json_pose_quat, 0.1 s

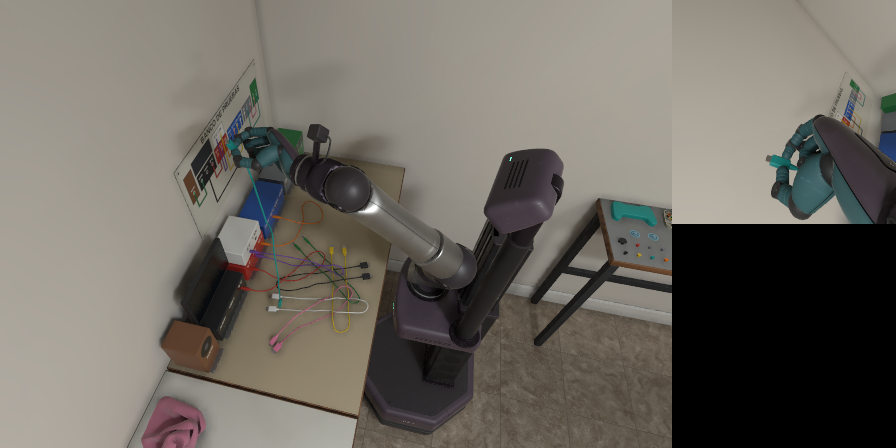R 517 216 729, 95 29 -6, 29 -96 0, 2, tips 17 34 106, 18 58 108, 7 45 63, -10 42 56, -22 42 51. Base. Camera 196 730 1220, 15 -61 -78, -97 -23 0
{"arm": {"position": [0.517, 0.216, 0.729], "rotation": [0.101, -0.721, -0.107, -0.677], "gripper": 0.002, "thumb": [0.017, 0.034, 0.106], "index": [0.018, 0.058, 0.108], "middle": [0.007, 0.045, 0.063], "ring": [-0.010, 0.042, 0.056], "little": [-0.022, 0.042, 0.051]}, "base": [0.000, 0.000, 0.000]}

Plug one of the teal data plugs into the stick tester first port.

{"arm": {"position": [0.517, 0.217, 0.757], "rotation": [0.121, -0.695, -0.125, -0.698], "gripper": 0.000, "thumb": [0.018, 0.040, 0.103], "index": [0.019, 0.050, 0.104], "ring": [-0.011, 0.041, 0.057], "little": [-0.021, 0.042, 0.051]}}
